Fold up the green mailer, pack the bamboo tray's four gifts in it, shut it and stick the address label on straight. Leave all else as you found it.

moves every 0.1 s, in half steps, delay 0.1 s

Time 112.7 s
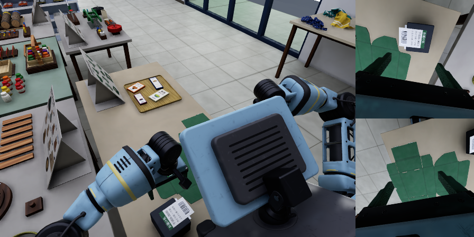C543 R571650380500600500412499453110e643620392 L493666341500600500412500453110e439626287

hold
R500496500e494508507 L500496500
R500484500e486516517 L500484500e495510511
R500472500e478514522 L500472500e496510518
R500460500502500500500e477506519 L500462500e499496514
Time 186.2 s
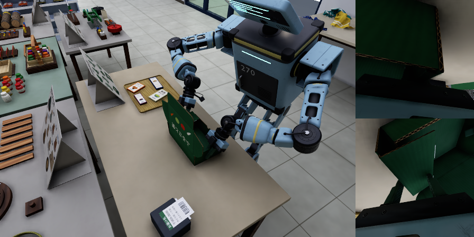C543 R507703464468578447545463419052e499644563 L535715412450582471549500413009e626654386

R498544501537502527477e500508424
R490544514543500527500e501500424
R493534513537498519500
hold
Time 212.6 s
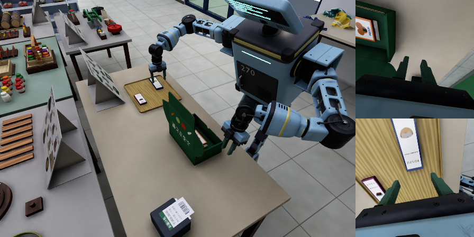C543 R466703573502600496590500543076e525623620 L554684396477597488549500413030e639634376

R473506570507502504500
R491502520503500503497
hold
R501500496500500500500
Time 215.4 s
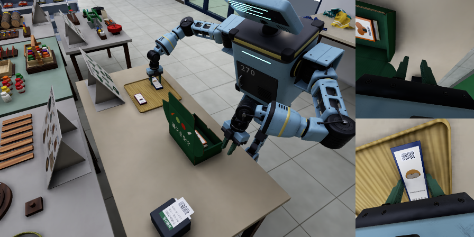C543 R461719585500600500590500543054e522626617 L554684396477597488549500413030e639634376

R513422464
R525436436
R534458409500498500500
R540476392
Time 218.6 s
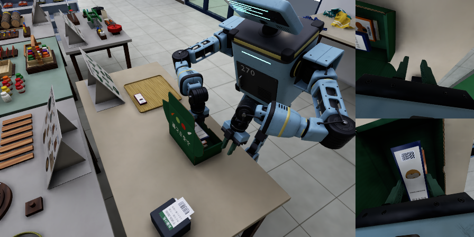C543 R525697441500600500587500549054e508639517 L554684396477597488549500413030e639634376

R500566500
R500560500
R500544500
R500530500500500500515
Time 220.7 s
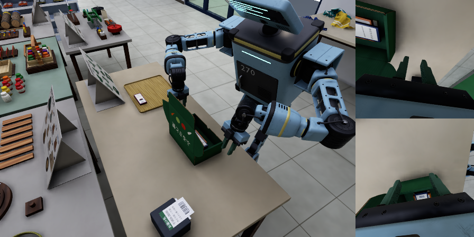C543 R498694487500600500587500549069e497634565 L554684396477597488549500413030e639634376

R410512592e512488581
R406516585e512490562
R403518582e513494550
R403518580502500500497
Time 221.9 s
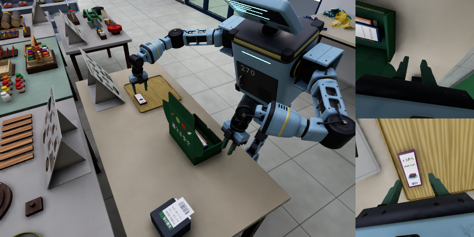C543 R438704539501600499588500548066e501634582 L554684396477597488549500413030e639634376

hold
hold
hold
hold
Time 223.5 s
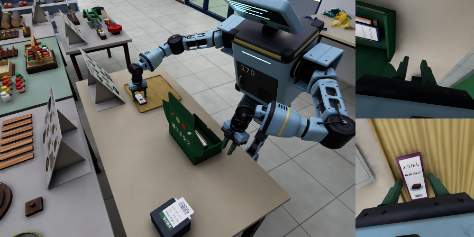C543 R438719537500600500587500549066e500641575 L554683396477597488549500413030e639634376

hold
hold
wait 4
R511500507
R522500511
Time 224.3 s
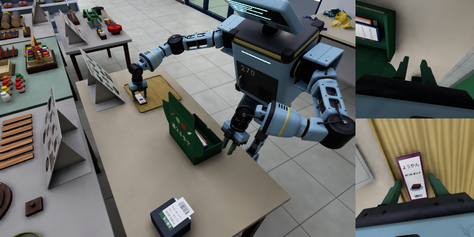C543 R438718537500600500587500549066e501640577 L554684396477597488549500413030e639634376

R518504510
R507506504
R500506500500500500500
hold
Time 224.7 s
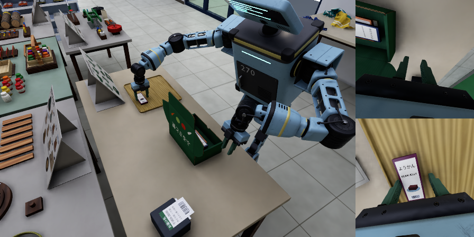C543 R441719538500600500587500549066e502640580 L554684396477597488549500413030e639634376

hold
R500500500500500500460
R500500500500500500460
R500500500500500500460
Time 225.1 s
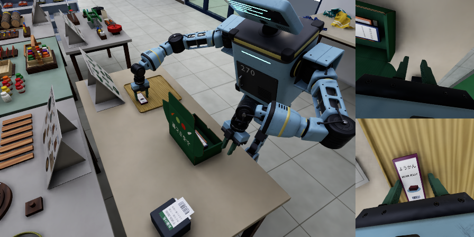C543 R440719538500600500587500549057e502640580 L554684396477597488549500413030e639634376

R500500500500500500490
R500500500500500500490
R500500500500500500490
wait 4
R502464499 L504508517522486493500
R508430494 L506514536546474486503
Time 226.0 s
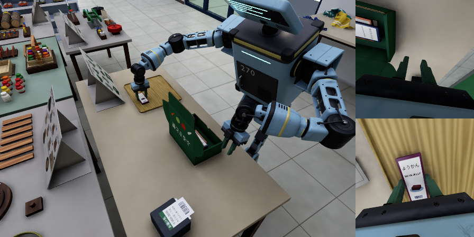C543 R441717538500600500587500549049e502639581 L554684398480598493552505415030e639634376

R528420476e502460527 L504512542555470484500
R554432455 L502508542555468484500
R574452437 L497500540555468484500
R587470426 L491492537555470484500
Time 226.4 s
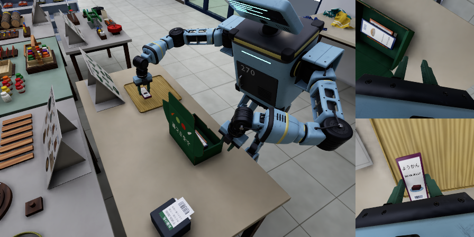C543 R451702530499600500587501549049e502632586 L554686407488595531572529437033e637639378

R596478418 L486482534555470486500
R598478416e492494482 L478474532555468486503
R597478418e490494473 L474466525555468484500
R596478418e488498464 L467458517557470485500
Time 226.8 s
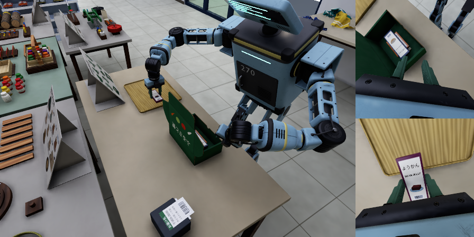C543 R472697512499600500587501549049e501631583 L550680413487576564588539472036e634644380

R596480418e486502454 L461452509555470486500
R596482416e485504443 L454446502555468484500
R589482410e484504428 L450440492555468484500
R584488405e485508414 L446442483555468486503
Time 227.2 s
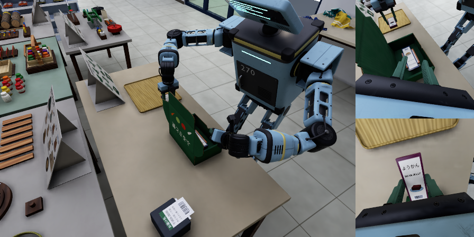C543 R493693494500600500587500549049e498632571 L540668414476545586594533509036e629648383

R576492397e491510401 L442438468555468486500
R567498392e497510390 L437436454555468484500
R563502390e506508386 L434434447555468486500e455510526
R561504389e515508386 L438442450550470487500e456518531
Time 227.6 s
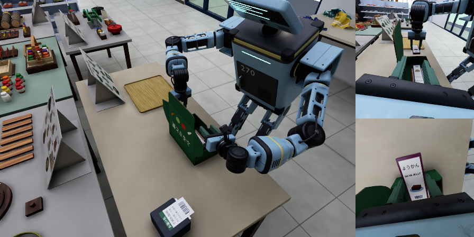C543 R507692474500600501587500549049e497634553 L529656406460516590592514538039e623649385

R562502387e525508385 L462464470533482491500e472512522
R561504391e533508389
R554514402e538510402
R544526420e539514423
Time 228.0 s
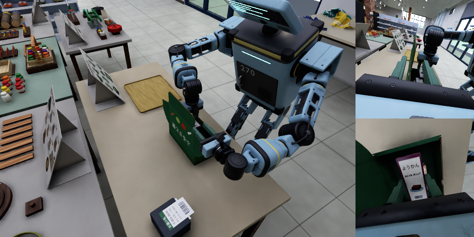C543 R522694447500600501587499549049e505636522 L522650401451500587587501549039e617652390

R523520454 L500500500
hold
R500502502
hold
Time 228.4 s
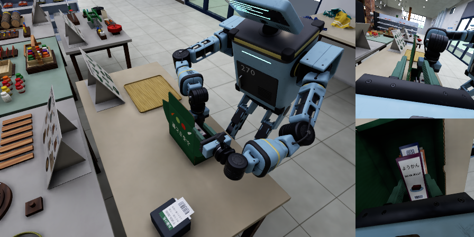C543 R525697441500600500587500549049e508637517 L522650401451500587587501549039e617652390

hold
hold
R498538501 L490500514500500500497
R500572502 L483500529500500500494
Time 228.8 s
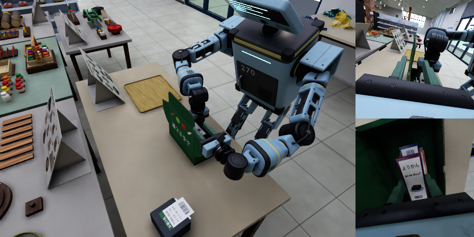C543 R525700441500600501587500549049e508639517 L521649402451500587587502549039e617652390

R500570502 L480502534
R500542500 L480498532500500500497
R500520500 L482500533
R502506500498500500515 L482500531
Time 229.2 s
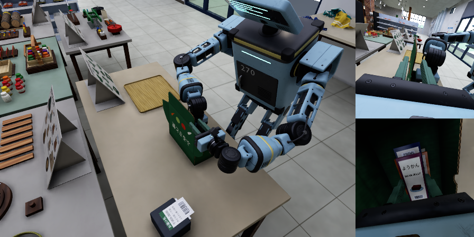C543 R525710442500600501587500549049e510645517 L517649409451500587587502549030e615653392

R500502500 L490500518
R500500500500500500500
hold
L500500498
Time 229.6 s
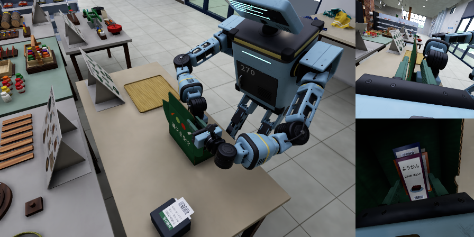C543 R525710442500600500587500549064e510645517 L516650412451500587587501549030e614654393

R500500500
hold
hold
R497458497 L500500500500500498485
R490416498500500500496e485454501 L500500500500500498470
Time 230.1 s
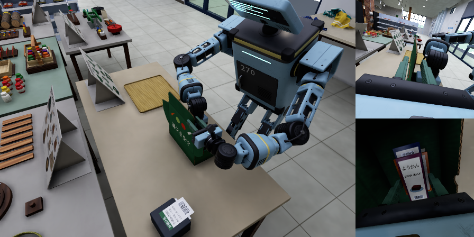C543 R525707441500600500587500549064e509643517 L515650412451500587587501549025e614654393

R484408517e475444517
R478422542500500500494e470458540
R472444565
R468460583500500500494
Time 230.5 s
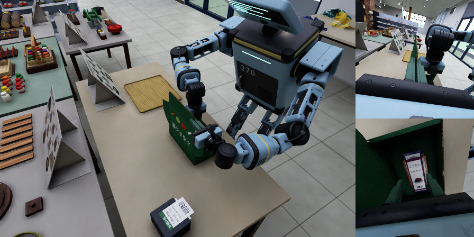C543 R520690449500600499587501549055e503634526 L516650412451500587587501549002e614654393

R470470592
R470470594502500499494
R466468591
R464464584498500500497e486476593 L501500502499500506500
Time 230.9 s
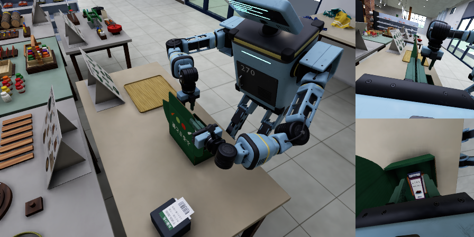C543 R513683469500600500587500549043e497631546 L516650412451500587587501549002e614654393

R452454563488500499500 L511502507485500527500
R442444538480498497500 L522506513474500549500
R432436509472498495500 L527508517468500558500
R429430487466498494500 L527512515467500562500e533528498
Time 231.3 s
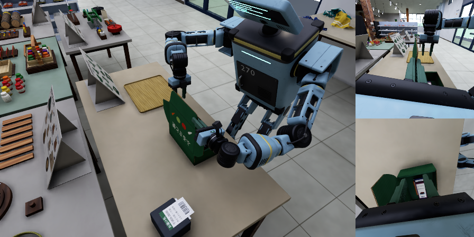C543 R501671478502599485587506549040e496627563 L520650414451500587582534546002e619659392

R425428476465498494500 L525516514466500564500
R432434476466498494500 L527520515466500564500
R458462486478498497500 L527524515467502562500
R484488496 L525524514467502562500
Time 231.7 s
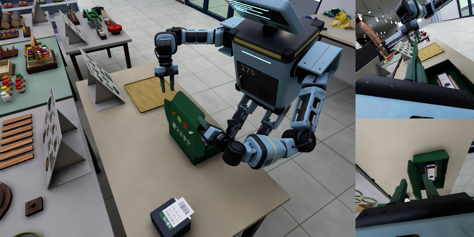C543 R488658474506593463586513549040e497625569 L526653417450500587556577532002e626665393

L522526513467502562500
L518528510467502562500
L514528510465502562500e511524513
L511526507471502553500e508516510
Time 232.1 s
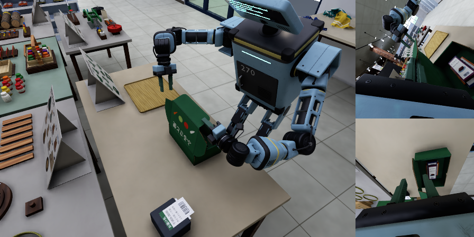C543 R487658474506593463586514549040e497625569 L530659420450500587514599508002e630672396

L498504500499502504500
L487484493526502453500
L480474489539502431500
L480474489539500431516
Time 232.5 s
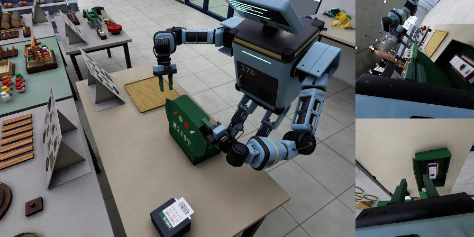C543 R487658474506593463586514549040e497625569 L528656419451500587534592519002e628669394

R500500498 L483482492528500449500
L489490493517500473525
L491492496510500482500
L491494496508498485500
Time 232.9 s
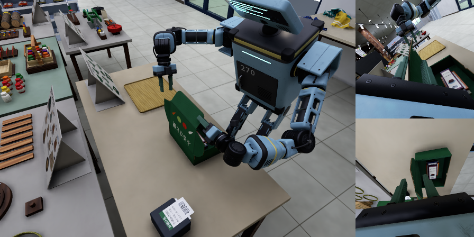C543 R487658474506593463586514549040e497625569 L525653417451500587558575532035e625665393

L495496497504500491500
hold
hold
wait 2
L521500462500500502504
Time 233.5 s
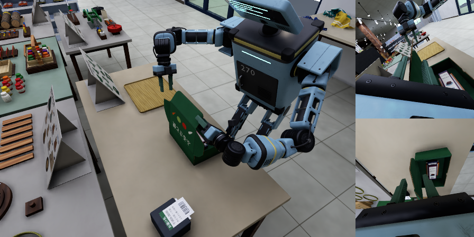C543 R487658474506593463586514549040e497625569 L524653417451500587561572534035e624664393

L543502430497502505505
L554502447481516518500e509474478
L555504486465532533500e492470484
L548506515457540541500e483472492
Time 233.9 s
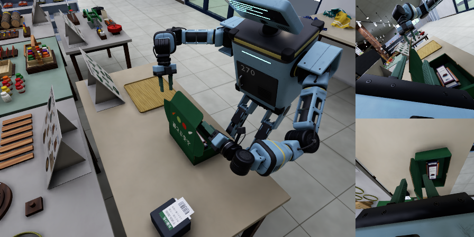C543 R487658474506593463586514549040e497625569 L534653407458504591556580522040e626660389

L541508528457542543500
L535510525455542543500
L529514517455540541500
L521514507455540541500
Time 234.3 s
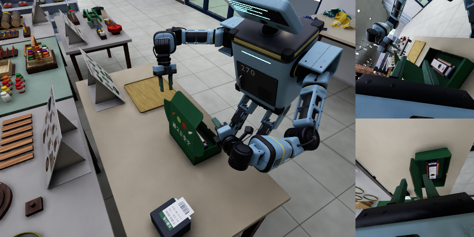C543 R487658474506593463586514549040e497625569 L542656411482527595527594479040e622655388

L515518497455540543500e479466495
L507518489457540543500e484454488
L502520482457540543500e488446483
L495518476455540541500e491450488
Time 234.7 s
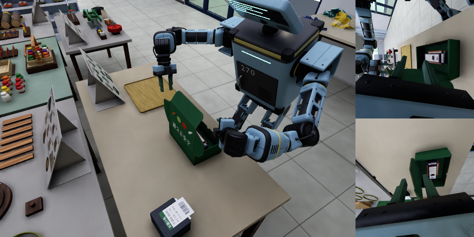C543 R487658474506593463586514549040e497625569 L545659411496554584485583446040e619646386

L488514472455540543500e489460493
L477508468455540543500
L466500463455540543500
L456494459455540543500
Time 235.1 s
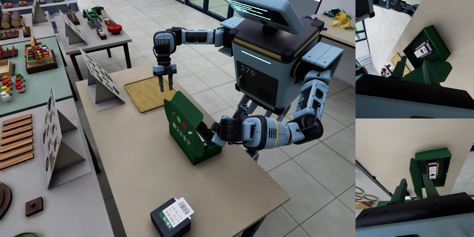C543 R487658474506593463586514549040e497625569 L541662404497578562445550434040e615638386

L451492455457540543500
L447490455457540543500
L450488457458536539500
L469490474474522525500
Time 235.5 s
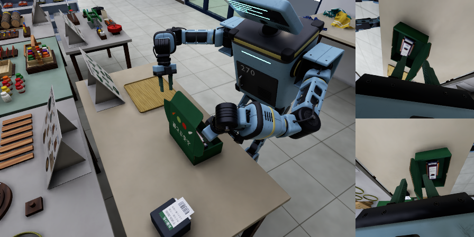C543 R487658474506593463586514549040e497625569 L530660394484592536416507446040e612632387

L489498493489508510500
L498500500
hold
R499504498 L500504502
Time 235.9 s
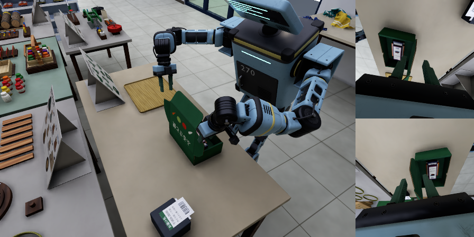C543 R487658474506593463586514549040e497625569 L528659392479593529413496451040e612632387

R493532484504502493500 L495528511500500502500
R491558469507502487495 L491550520499502504494e509524498
R495558470504502491500e498518467 L489550520499502504500e506524499
R501542480501500496495e500510484 L491536512500500502496
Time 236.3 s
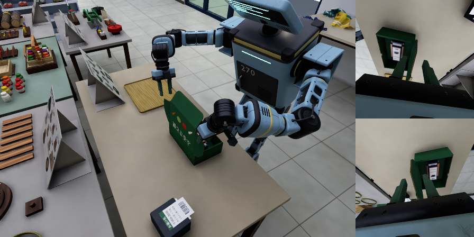C543 R486666470512593466587507548035e496629563 L526666395478593529412494452034e613636387

R505534487500500500500 L493530513
R505534489 L493530511
R501520494 L497520505
R500506498
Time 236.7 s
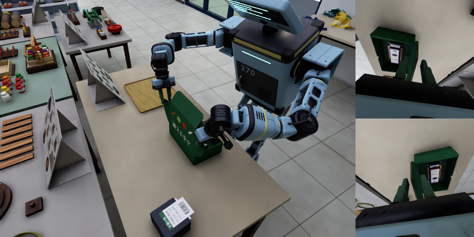C543 R487674467512593466587506548030e497631561 L525673397478593528413494452030e613639388

hold
R500500500500500500485 L500498500500500500485
hold
hold
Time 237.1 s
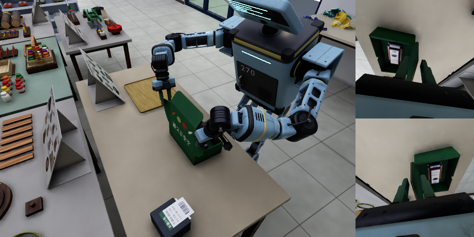C543 R487674467512593466588507548022e497631561 L525673397477593528413494452016e613639388

hold
R502500500500500500485 L500500500500502500485
hold
R500500500
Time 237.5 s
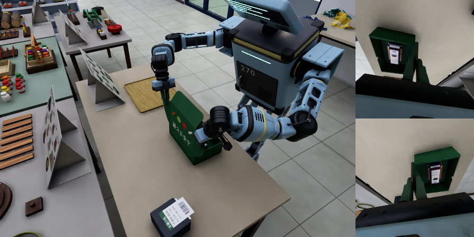C543 R487674467512593466588506548003e497631561 L525673397478593529412494453003e613639388

hold
hold
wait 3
R514502503495528503500 L510502511501472506500
R527502508490554506500 L520504519500444510500
